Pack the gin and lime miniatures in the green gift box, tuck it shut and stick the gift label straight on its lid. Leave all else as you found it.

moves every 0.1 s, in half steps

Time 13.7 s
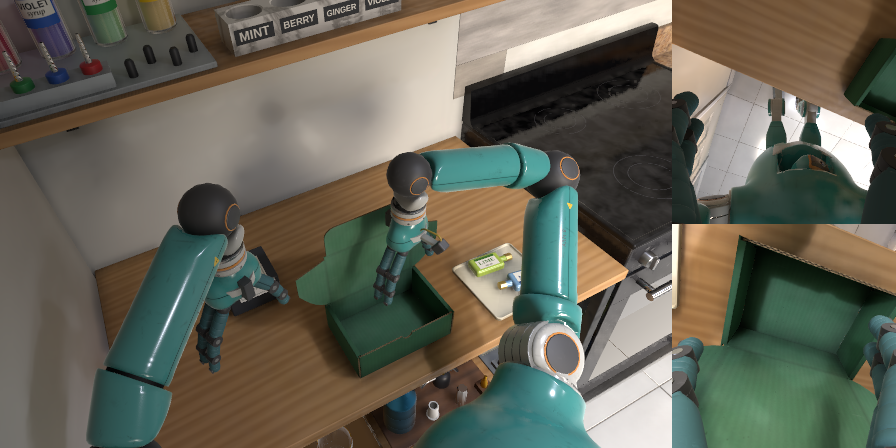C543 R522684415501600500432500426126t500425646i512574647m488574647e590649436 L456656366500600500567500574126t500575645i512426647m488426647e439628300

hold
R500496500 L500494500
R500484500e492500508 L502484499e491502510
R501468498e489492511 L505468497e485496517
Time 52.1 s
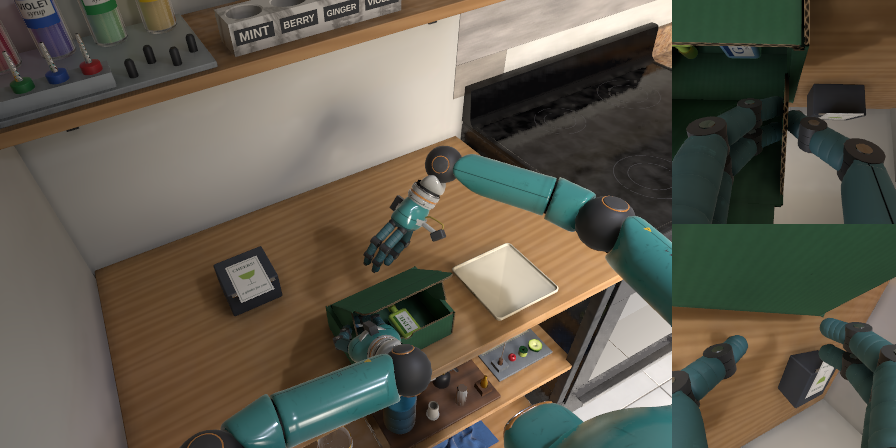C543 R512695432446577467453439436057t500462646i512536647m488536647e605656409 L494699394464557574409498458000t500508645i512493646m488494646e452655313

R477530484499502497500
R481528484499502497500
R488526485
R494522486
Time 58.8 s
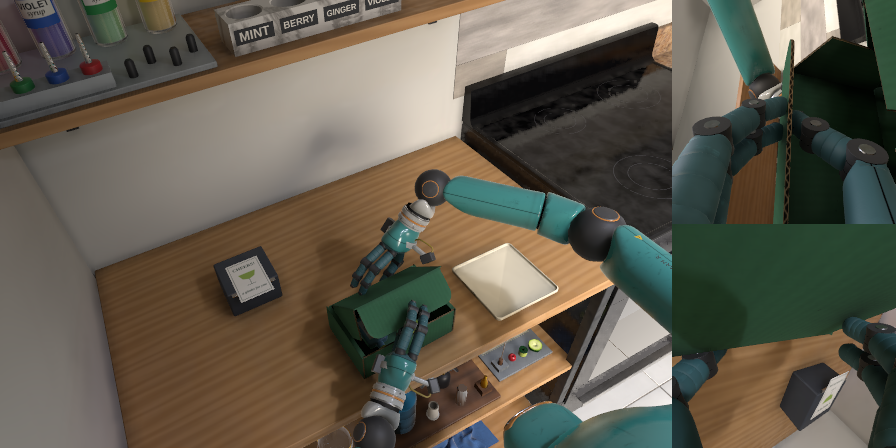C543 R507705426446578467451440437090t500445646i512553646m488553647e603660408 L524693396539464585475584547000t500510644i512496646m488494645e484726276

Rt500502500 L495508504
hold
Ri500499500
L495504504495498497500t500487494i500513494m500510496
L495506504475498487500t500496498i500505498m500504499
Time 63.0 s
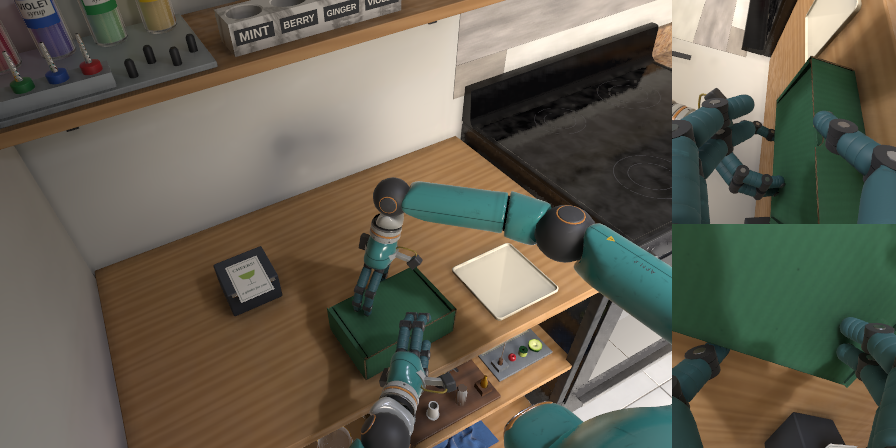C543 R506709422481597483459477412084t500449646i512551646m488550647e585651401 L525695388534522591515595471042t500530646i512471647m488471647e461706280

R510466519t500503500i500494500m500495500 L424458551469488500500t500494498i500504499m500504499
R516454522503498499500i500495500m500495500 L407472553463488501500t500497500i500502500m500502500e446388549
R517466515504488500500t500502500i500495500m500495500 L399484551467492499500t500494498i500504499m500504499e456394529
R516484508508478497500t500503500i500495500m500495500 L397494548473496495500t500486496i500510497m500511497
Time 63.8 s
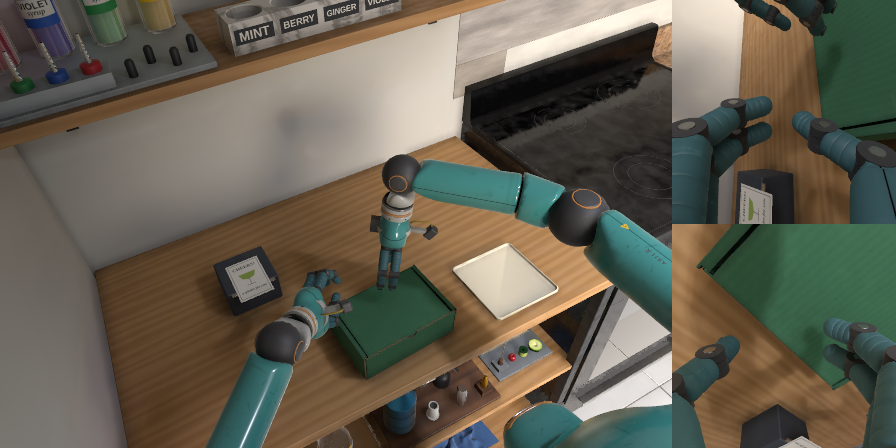C543 R516698429489599491493490401065t500456646i512538646m488539646e590644404 L483690410530546583522582447015t500515644i512483645m488483645e447676290

R539486511521444495500t500505500i500495500m500495500 L409530520517500502500
R537486510521444495500t500505500i500495500m500495500 L409536514520498506500
R536488509517450493500t500505500i500495500m500495500 L412538509522496509500
R531490509514458494500t500505500i500495500m500495500 L415540503523492512500i500499500
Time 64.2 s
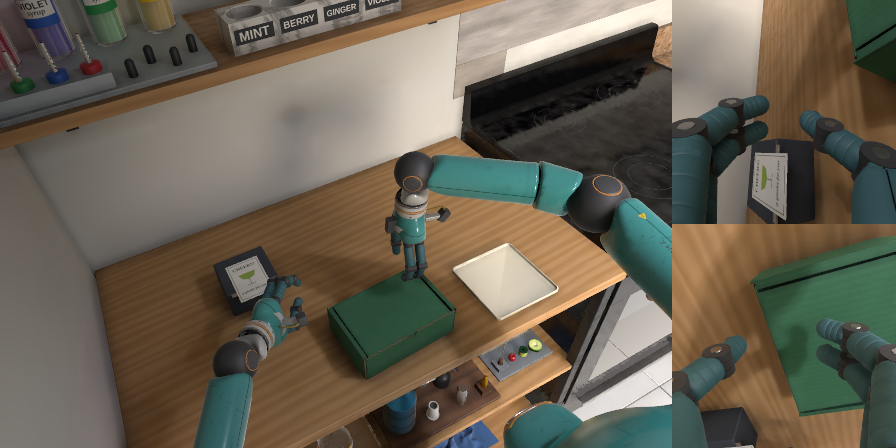C543 R523696431494600501530503405055t500461646i512533646m488534647e598640407 L465696413529536589520588457024t500521646i512480646m488480647e449684287

R521492507511468497500t500505500i500495500m500495500 L417540500522490514500
R514494503508478497500t500505500i500495500m500495500 L425536497522488514500
R506498501t500505500i500495500m500495500 L437532495519488512500
R502500501500498500500t500505500i500495500m500495500 L451526495512490511500
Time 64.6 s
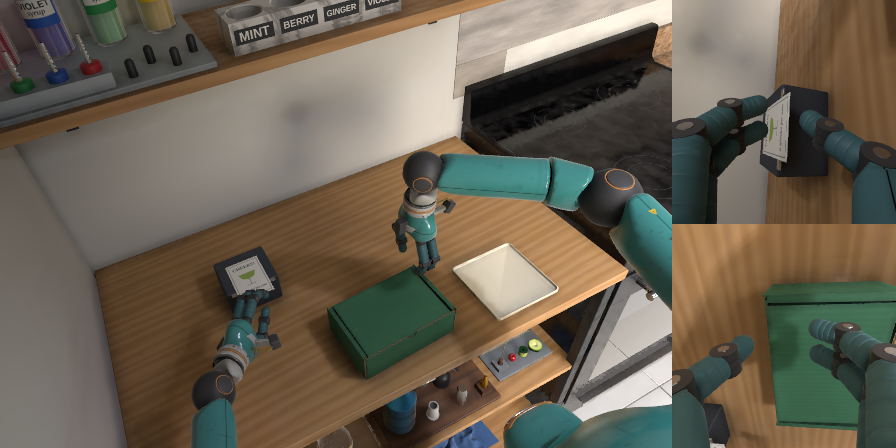C543 R528694432496600508550509414042t500468646i512527646m488528647e602639408 L446704413518522596513596475025t500521646i512479647m488480647e455696285

Rt500505500i500495500m500495500 L472514497508494506500
Rt500505500i500495500m500495500
Rt500505500i500495500m500495500
Rt500505500i500495500m500495500
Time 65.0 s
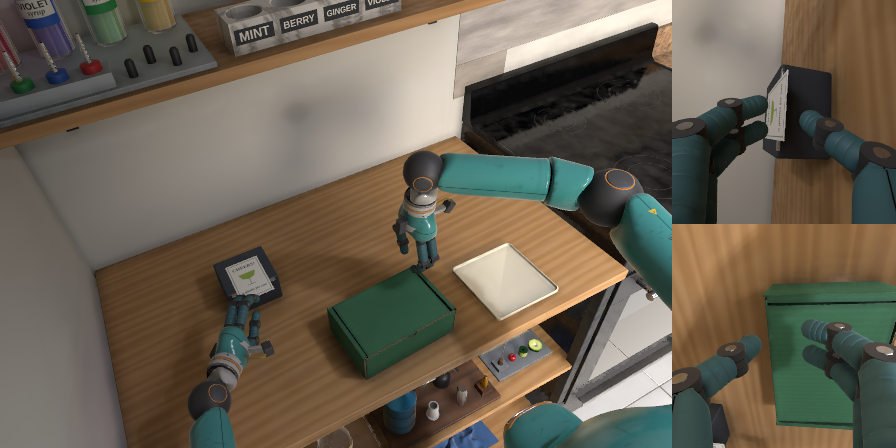C543 R528694432495600508550509414030t500474646i512521646m488522647e602639408 L442706413515519597511597479025t500521646i512479647m488480647e456699285

Rt500505500i500495500m500495500
Rt500505500i500495500m500495500
Rt500505500i500495500m500495500
R501500498t500505500i500495500m500495500
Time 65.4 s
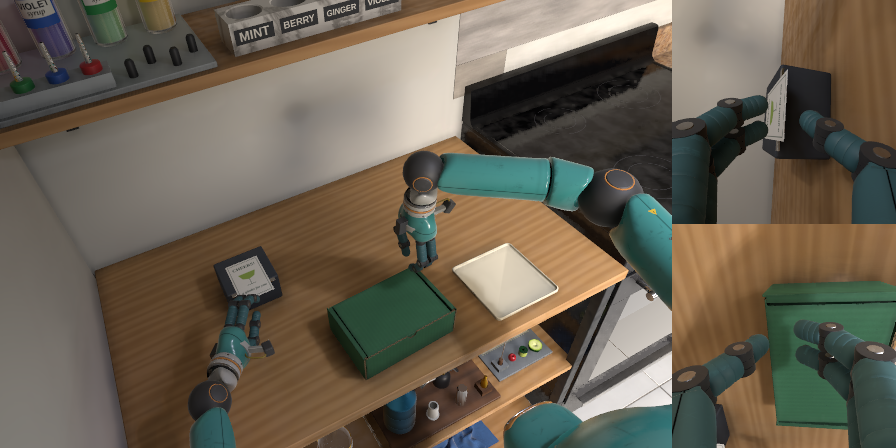C543 R528694432495600507550509414020t500479646i512516646m488517647e602639408 L442706413515519597511597479025t500521646i512479647m488480647e456699285

Rt500505500i500495500m500495500
R500500500t500505500i500495500m500495500
Rt500505500i500495500m500495500
Rt500505500i500495500m500495500
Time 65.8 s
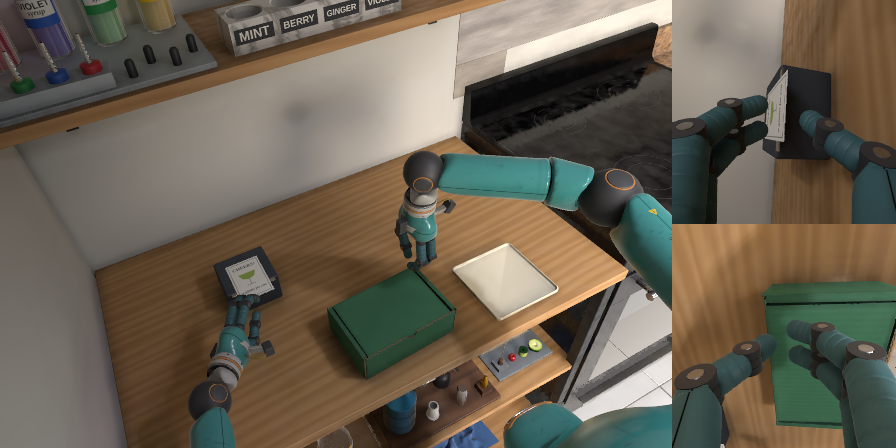C543 R528694432495600507550509414008t500485646i512510647m488511647e602639408 L442706413515519597511597479025t500521646i512479647m488480647e456699285

Rt500505500i500495500m500495500
Rt500505500i500496500m500495500
Rt500505500 L495502509
R501500498t500502499i500498499m500498499 L490504528500504500500
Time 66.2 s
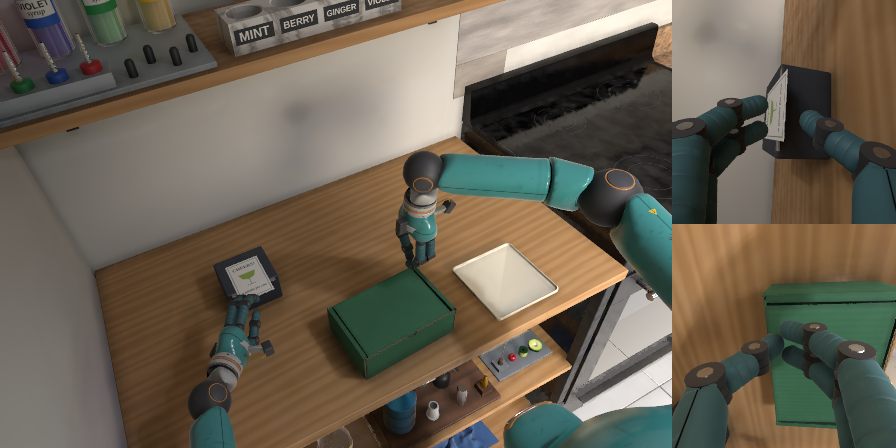C543 R528694432495600507550509414000t500491646i512505647m488505647e602639408 L442706413515519597511597479025t500521646i512479647m488480647e457699286

Rt500506497i500495498m500495498 L492504541
R503500499t500510495i500491496m500491496 L499506540500502500500
Rt500513494i500490495m500489495 L502506535
R504500497t500506498i500495498m500495498 L504506531
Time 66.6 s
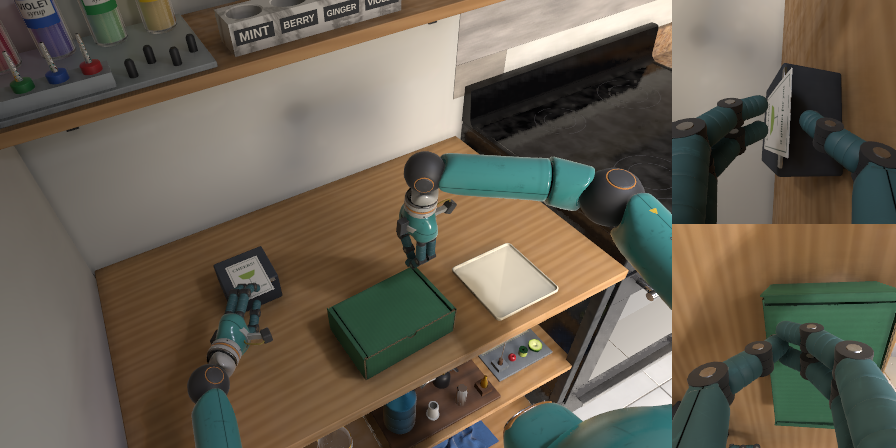C543 R528694432495600508550509414000t500495644i512502646m488502646e603639408 L441707422517519597511597479025t500521646i512479647m488480647e460699297

Rt500501500i500499500m500499500 L505504525
L503504513
Ri500499500m500499500
Rt500501499m500499499
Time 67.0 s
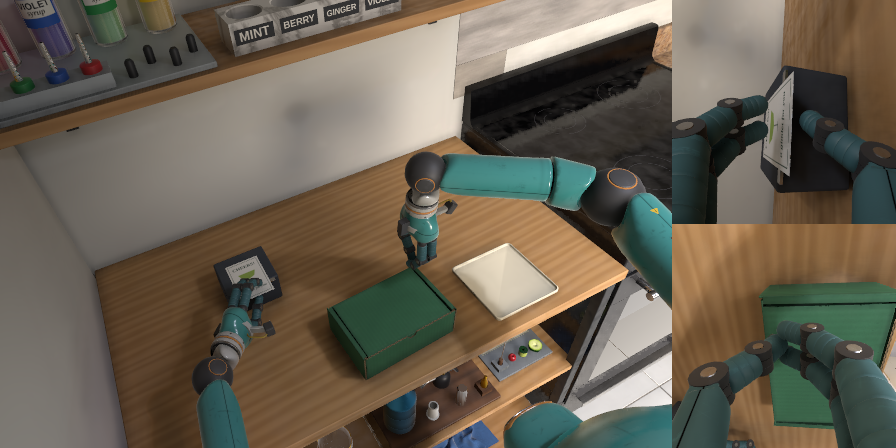C543 R528694431495600507550509414000t500494645i512503646m488503646e603639408 L441708425517519597511597479025t500521646i512479647m488480647e461698300

Ri500499499
hold
Rt500502499
Lt500494500i500505500m500505500
hold
Lt500494500i500505500m500505500
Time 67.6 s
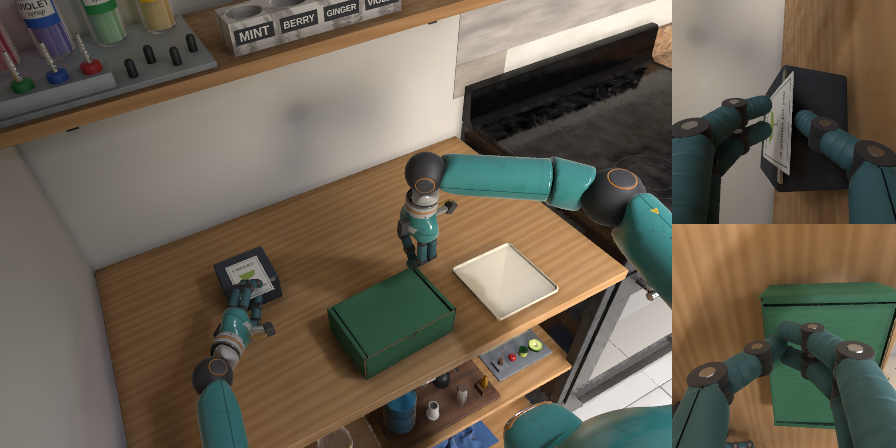C543 R528694431495600507550509414000t500494645i512503646m488503646e603639408 L441708425517519597511597479016t500516646i512483647m488483647e461698300

Lt500494500i500505500m500505500
Lt500494500i500505500m500505500
Lt500494500i500505500m500505500
Lt500494500i500505500m500505500
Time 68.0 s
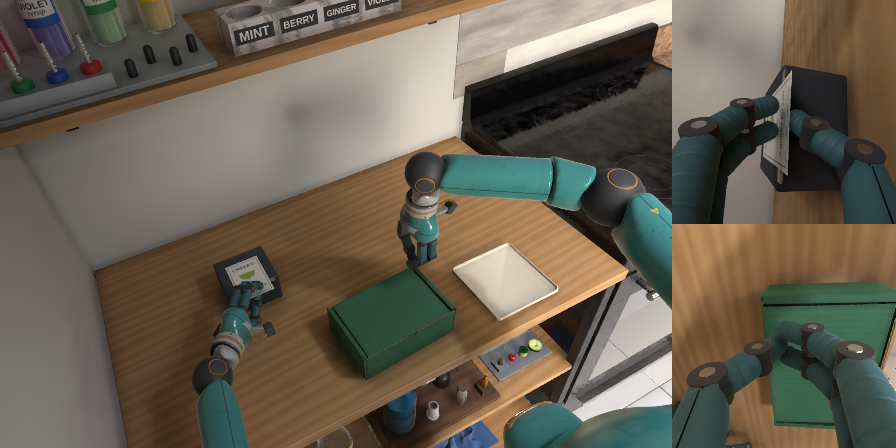C543 R528694431495600507550509414000t500494645i512503646m488503646e603639408 L441708425517519597511597479004t500510646i512489647m488489647e461698300

Lt500495500i500505500m500505500
Li500505500m500506500
Lt500499500i500505500m500501500
L500500500t500492496i500505498m500507497
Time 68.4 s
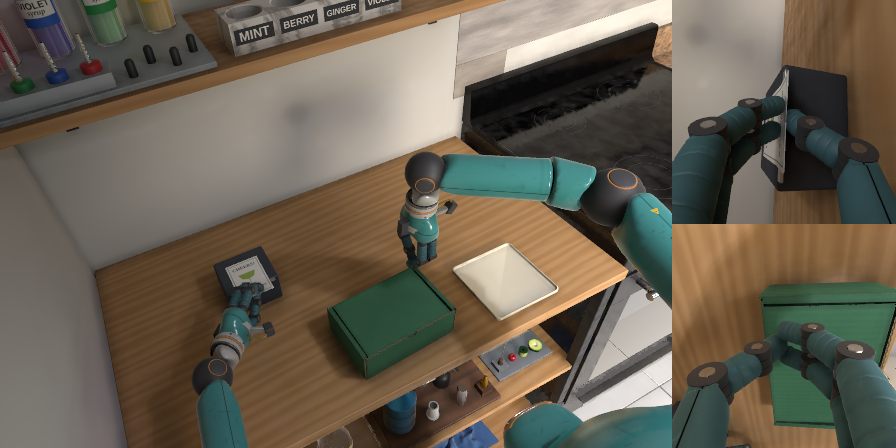C543 R528694431495600508550509414000t500494645i512503646m488503646e603639408 L441708425517519597511597479000t500507646i512493647m488491648e461698300

Lt500484491i500510495m500512494
Lt500478487i500514492m500517491
Lt500480488
L500496500t500480489i500515493m500517492
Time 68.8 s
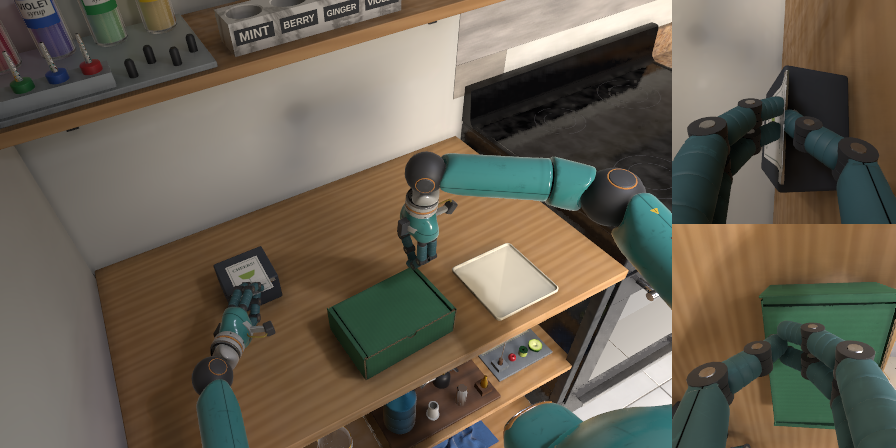C543 R528694431495600507550509414000t500494645i512503646m488503646e603639408 L441708425517519597511597479000t500505645i512494646m488492647e461698300

L498484499
L498468499i500515493
L497450501e476468494
L497440501
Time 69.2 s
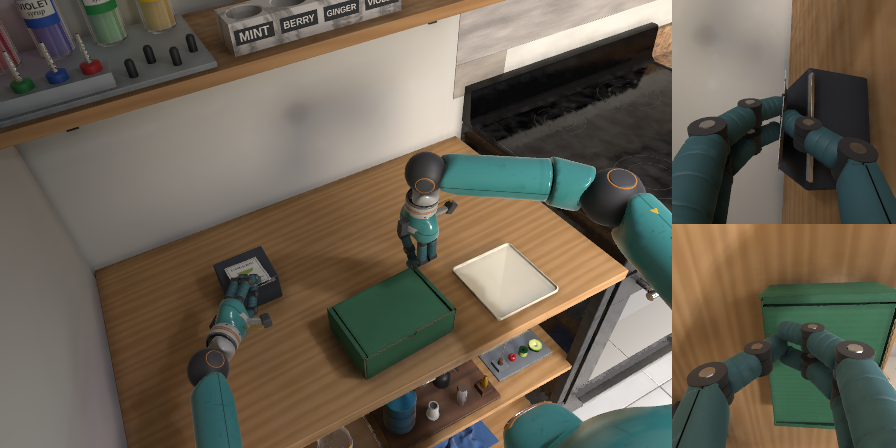C543 R528694431495600507550509414000t500494645i512503646m488503646e603639408 L441700425517519597511597479000t500505645i512493646m488493646e458694300

L499436502
L514450498
L540470492497500501500
L564486486497498501500
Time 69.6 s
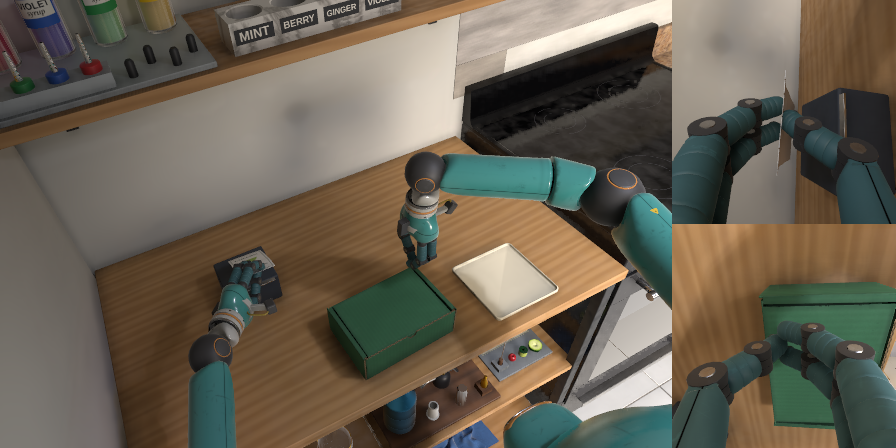C543 R528694431495600507550509414000t500494645i512503646m488503646e603639408 L445691425517520597510597478000t500505645i512493646m488493646e454688297

L580490480500496500500
L590490479
L592492478e506522480
L590496479
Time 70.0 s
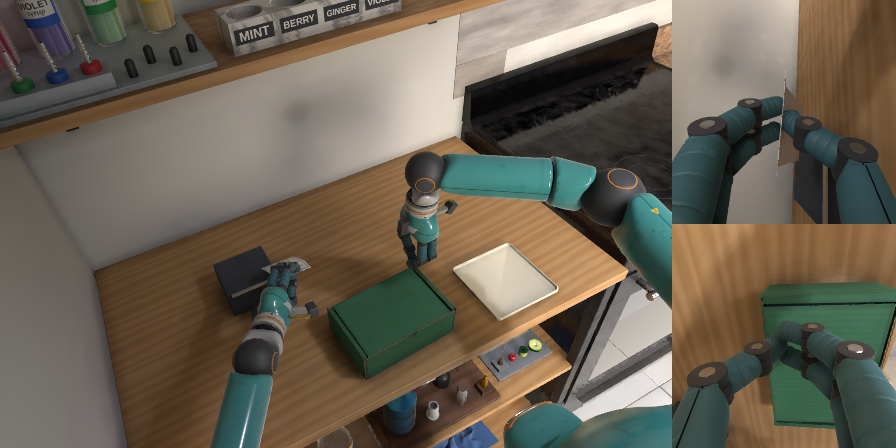C543 R528694431495600507550509414000t500494645i512503646m488503646e603639408 L467689420515520597511597478000t500505645i512493646m488493646e451687290

L590498479501498498500
L590496479500496500500
L590498479
L591498480500498500500
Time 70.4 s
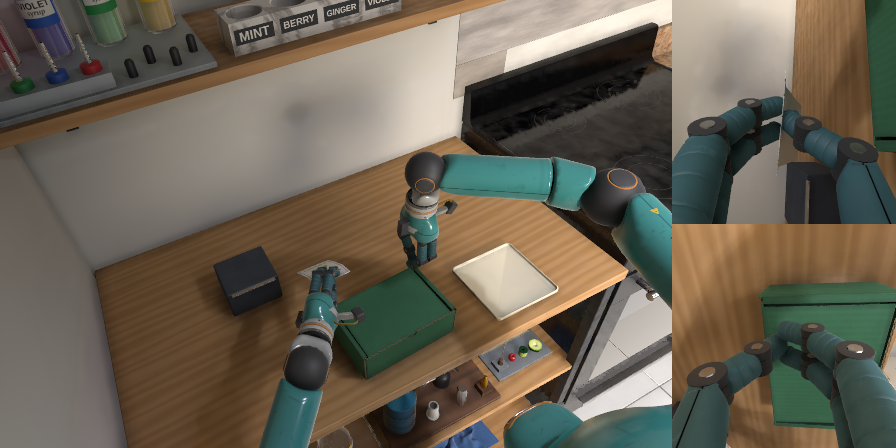C543 R528694431495600507550509414000t500494645i512503646m488503646e603639408 L484688416513520597511597479000t500505645i512493646m488493646e460701291

L591496480500498500500
L591496480500496500500
L591498480
L582500481
